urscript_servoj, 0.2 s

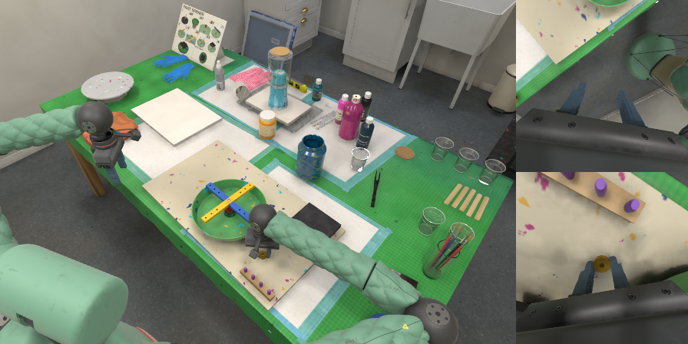R joints 88 53 -92 131 87 -89 -119, 569 -174 25, 0 0 -100, -29 96 0, 29. L joints 115 65 -81 132 119 -105 4, 497 280 317, 0 -1 -100, -92 -39 0, 57. Torso joints 474. Base. Camera 8 -401 1061, 64 28 -72, 40 -92 0
servoj([1.5417, 0.9329, -1.5981, 2.2934, 1.5186, -1.5447, -2.0719]) # right
rq_move(188) # right
servoj([1.9987, 1.1427, -1.4125, 2.2954, 2.0751, -1.8393, 0.0705]) # left
rq_move(122) # left
set_torso([0.474])
set_base([0.000, 0.000, 0.0000])

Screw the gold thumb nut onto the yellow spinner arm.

servoj([1.5492, 0.9330, -1.5911, 2.2944, 1.5304, -1.5515, -2.0714]) # right
rq_move(215) # right
